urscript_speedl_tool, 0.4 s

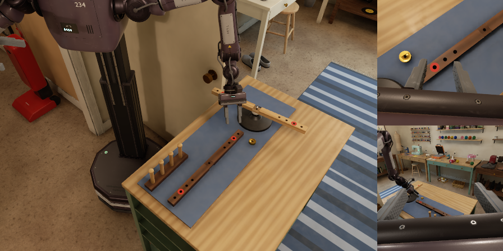R -499 495 713, 99 7 -9, -9 -5 -99, 110. L 193 953 884, 8 81 -59, -99 0 -13, 42. Base. Camera 1087, 0 74 67, 100 0 0

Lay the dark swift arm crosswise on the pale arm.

speedl(in_tool([0.000, 0.000, 0.000, 0.00, 0.00, 0.00]), a=5) # right
rq_move(0) # right
speedl(in_tool([0.058, 0.076, 0.071, -0.42, -0.01, 0.55]), a=5) # left
rq_move(157) # left
set_base([0.000, 0.000, 0.000])
